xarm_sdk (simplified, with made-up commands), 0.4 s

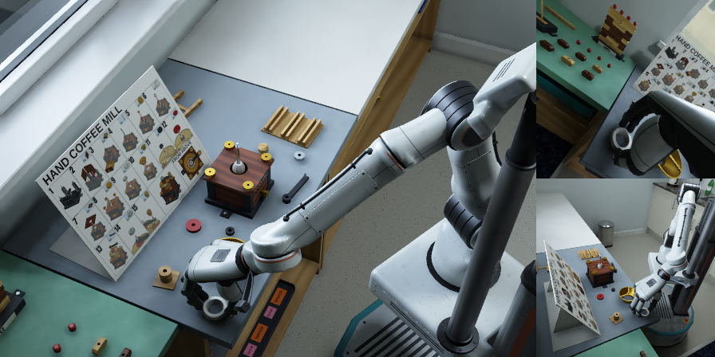R 305 536 28, 0 0 -100, 90 44 1, 46, tips 22 32 176, 34 99 178, 9 99 178, -14 57 84, -30 57 76. Base. Camera -442 979 1389, 52 -42 -74, -63 -78 -1
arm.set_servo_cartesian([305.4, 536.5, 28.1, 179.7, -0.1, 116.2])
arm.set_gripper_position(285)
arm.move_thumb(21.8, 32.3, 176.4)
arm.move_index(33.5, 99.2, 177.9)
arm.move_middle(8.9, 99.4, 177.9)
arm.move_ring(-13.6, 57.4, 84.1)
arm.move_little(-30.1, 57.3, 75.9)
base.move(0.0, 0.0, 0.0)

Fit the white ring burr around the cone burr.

arm.set_servo_cartesian([311.8, 522.7, 53.9, 179.7, -0.1, 116.2])
arm.set_gripper_position(192)
arm.move_thumb(22.7, 45.1, 174.5)
arm.move_index(32.7, 93.9, 177.0)
arm.move_middle(8.7, 92.0, 176.0)
arm.move_ring(-13.8, 58.6, 80.2)
arm.move_little(-29.7, 57.9, 73.7)
